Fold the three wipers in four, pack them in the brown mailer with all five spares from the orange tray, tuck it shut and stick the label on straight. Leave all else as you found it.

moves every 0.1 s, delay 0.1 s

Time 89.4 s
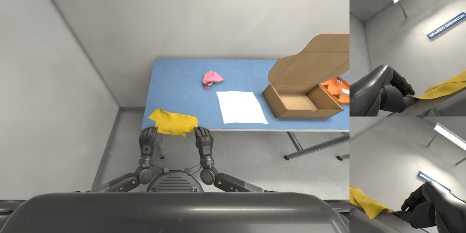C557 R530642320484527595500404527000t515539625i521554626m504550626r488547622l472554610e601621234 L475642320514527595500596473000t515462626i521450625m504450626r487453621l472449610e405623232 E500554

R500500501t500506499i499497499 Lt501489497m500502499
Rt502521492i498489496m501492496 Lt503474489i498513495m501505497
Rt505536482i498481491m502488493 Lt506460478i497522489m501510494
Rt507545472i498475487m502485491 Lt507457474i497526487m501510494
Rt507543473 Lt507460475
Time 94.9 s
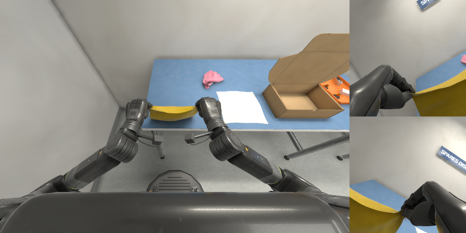C557 R527603329485574566499433574000t515545624i521553626m504549627r488547622l473549609e602618252 L472604328514573567501568427000t514451623i523448626m505454624r487453621l473451609e400618246 E500554

hold
hold
hold
hold
hold
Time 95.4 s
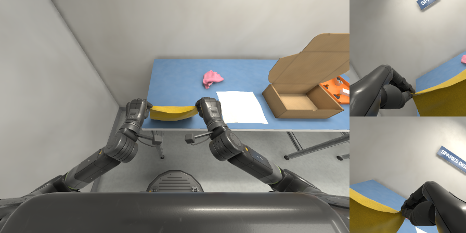C557 R527603329485574566499433574000t515545624i521553626m504549627r488547622l473549609e602618252 L472604328514573567501568427000t514451623i523448626m505454624r487453621l473451609e400618246 E500554

hold
hold
hold
hold
R500496505496500500500 L499496507496500500500
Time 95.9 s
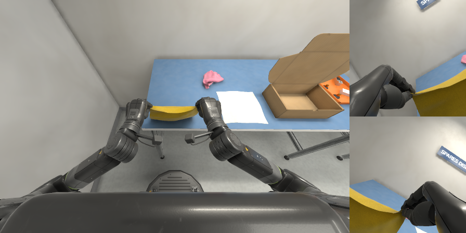C557 R527603329485574566499433574000t515545624i521553626m504549627r488547622l473549609e602618252 L472604328514573567501568427000t514451623i523448626m505454624r487453621l473451609e400618246 E500554

R499492510492500500500 L498492512492500500500
R497488515489500500500 L496487517489500500500
R496487517488500500500 L495484517487500500500
R494484517487500500500 L493481517485500500500
R492481516485500500500 L491479516484501500500
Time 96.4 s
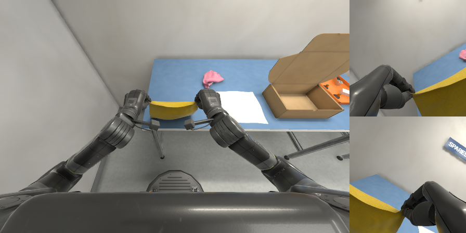C557 R526599334485583554500445584000t515546624i521553626m504549627r488547622l473549609e597617263 L470600334514582555502556417000t514451622i523448626m505454624r487453621l473451609e402616257 E500554

R490478514484499500500 L489476514483501501500
R488475513483499500500e469479550 L487474513483500501500e504474543
R486473511483500500500e465474550 L486472511483500500500
R483471510483500499500 L483472510483500500500
R480473507485500499500e465469541 L482474507484500500500e496469529
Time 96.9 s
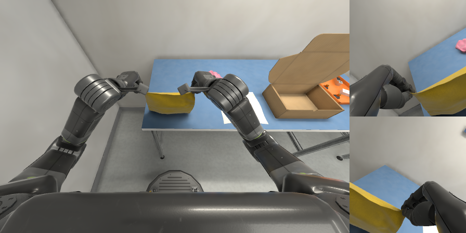C557 R520589340484594529499470595000t515546623i521553626m504549626r488547622l473549609e582609286 L464589339515594530501530405000t514451622i523448626m505454624r487453621l473451609e404606278 E500554

R479475505487500500500e486457539 L480475505487500500500e487465521
R481480501490500500500e503453532 L480479500490500500500e480468511
R484484497493500500500e508455525 L482484496493500500500e478473502
R485487493496500500500e504465518 L484487493496500500500e476476496
R487491492497501500500e501473513 L486491493497500500500e477480493
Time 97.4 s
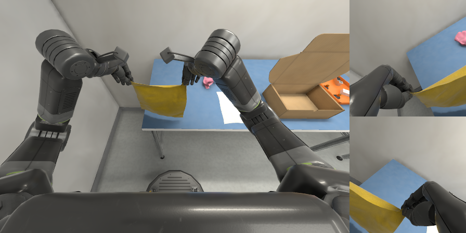C557 R510579340485598511498489599000t515546623i521554626m504549626r488547622l473549609e576589304 L455579339515598512501512401000t514451622i523448626m505454624r487453621l473451609e398591286 E500554

R492495494e500485507 L491494495e485487494
R497497498e500494502
hold
hold
L501499498
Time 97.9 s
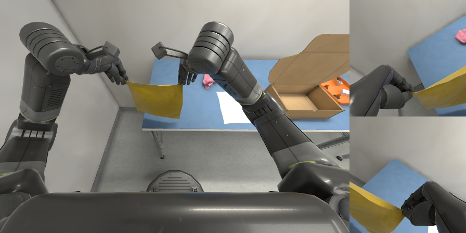C557 R507577339485599509499491600000t515546623i521554626m504549626r488547622l473549609e576582307 L452577338515598510501510400000t514451622i523448626m505454624r487453621l473451609e392585284 E500554

hold
hold
hold
hold
hold
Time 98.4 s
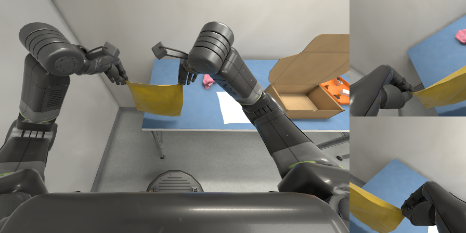C557 R507577339485598509499491600000t515546623i521554626m504549626r488547622l473549609e576582307 L452577338515598510501510400000t514451622i523448626m505454624r487453621l473451609e392585284 E500554

R501499498
R501498497 L502498498
hold
R501498498 L502498498
hold
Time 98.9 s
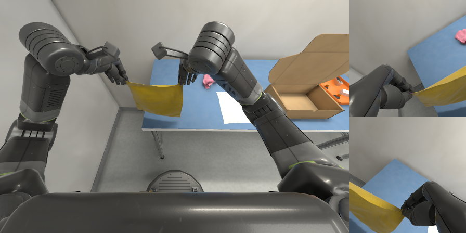C557 R507577338485598509499491600000t515546623i521554626m504549626r488547622l473549609e576582307 L452577338515598510501510400000t514451622i523448626m505454624r487453621l473451609e392585285 E500554

hold
hold
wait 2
R502502492e508496500 L501501492e493496496
R503505485e512494499 L501505486e486492491
R503508482500499500500e513496498 L500508482499500501500e481489487
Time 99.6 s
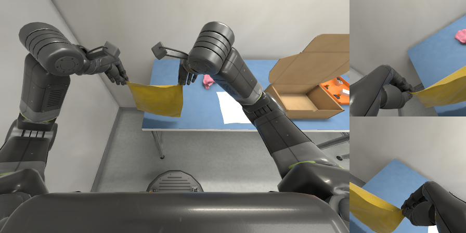C557 R507577337485598509499491600000t515546623i521554626m504549626r488547622l473549609e576581307 L452578337515598510501510400000t514451622i523448626m505454624r487453621l473451609e392585284 E500554

R502509483499499500500e510500497 L500509483e483489486
R502512487e511499497 L500511486e487495487
R503514491e514496497 L501514490499500500500e491502488
R503518497e517495496 L501518497
R502519503e518493496 L500519503
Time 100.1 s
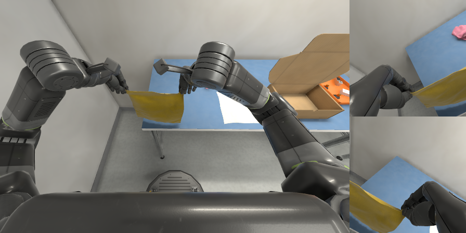C557 R508583331485599508498491600000t515546623i521554626m504549626r488547622l473549609e583580306 L452583330515599509501509400000t515451622i523448626m505454624r487453621l473451609e384582278 E500554

R502518509e517492496 L500518509
R502514514e514490498 L500514514
R502510520e510493498 L500510519501500500500
R502506525e505497499 L500506524
R501503528501500501500e502499499 L500503527
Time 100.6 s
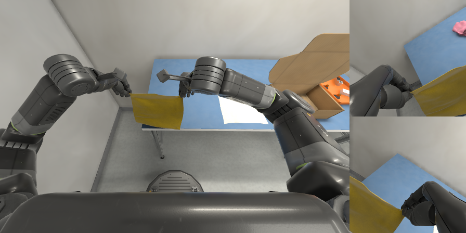C557 R508591335485599508498492600000t515546623i521554626m504549626r488547622l473549609e589576305 L452591335515599508501508400000t515451622i523448626m505454624r487453621l473451609e384585275 E500554

R501503530502500501500 L500502530502500500500
R501503530 L500503529
R501505528 L500504528
R501507526 L500507525e513509509
R501511524e495508500 L500510524
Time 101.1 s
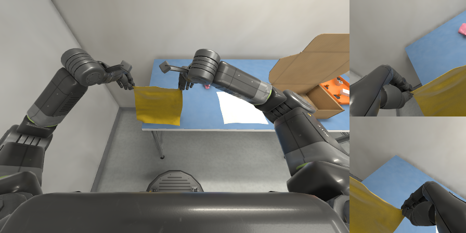C557 R508594349484598509498491600000t515546623i521554626m504549626r488547622l473549609e589576305 L452594349515598510501510400000t515451622i523448626m505454624r487453621l473451609e388587279 E500554

R502514523e494510499 L501514522
R502516521 L501515521
R501516521 L500517520
R501516519 L500517519
R501516518 L500516517
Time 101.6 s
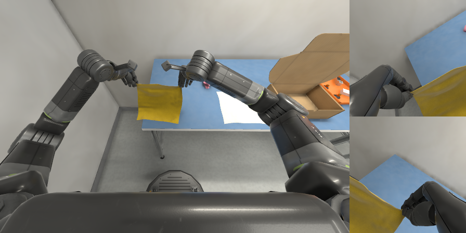C557 R508601361484598509498490600000t515546623i521554626m504549626r488547622l473549609e587580304 L452601360515598510501510400000t515451622i523448626m505454624r487453621l473451609e393591282 E500554

R501516517 L500515516
R501515516 L500514515
R501514514 L500513514
R501514513 L500512512
R501513511 L500512511
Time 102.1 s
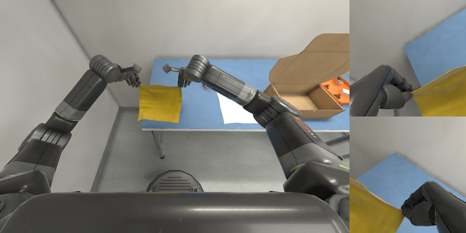C557 R508609369484598509498490600000t515546623i521554626m504549626r488547622l473549609e585582304 L451609369515598510501510400000t515451622i523448626m505454624r487453621l473451609e397593283 E500554

R501511510 L501511509
R502510508 L501510508
hold
R501502501 L500502501
hold
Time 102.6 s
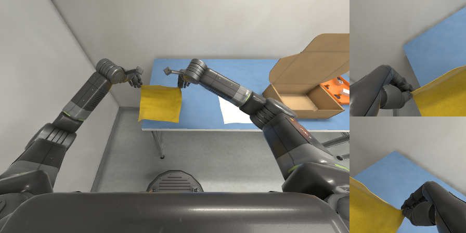C557 R508615374484598509498490600000t515546623i521554626m504549626r488547622l473549609e583584303 L451615373515598510501510400000t515451622i523448626m505454624r487453621l473451609e399595284 E500554

hold
L500498499
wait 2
R504500504501501500500 L504500502501500500500
R507502509502501499500 L507502504502500500500
R510504515503501499500 L510504507503500501500
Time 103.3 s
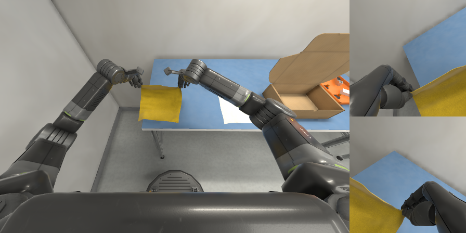C557 R509615375485598510499489599000t515546623i521554626m504549626r488547622l473549609e583585304 L452615374515598511501511401000t515451622i523448626m505454624r487453621l473451609e400595284 E500554

R510506517504500500500 L511506510503500501500
R509508518504500500500e500500500 L510508511503500500500
R508510518504501500500e498500500 L508510512504500500500
R506510518504501500500 L505511512504500500500
R504512516504500500500 L504511512504500500500
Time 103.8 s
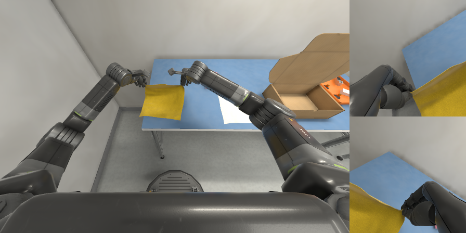C557 R512620384485598516500484599000t515546623i521554626m504549626r488547622l473549609e583585303 L456620380514598516501516401000t515451622i523448626m505454624r487453621l473451609e404597286 E500554

R502512514 L502511511
R502510512502500500500 L501510509502500500500
R501504507 L501505505
R501501502
R501498499501500500500 L500498499
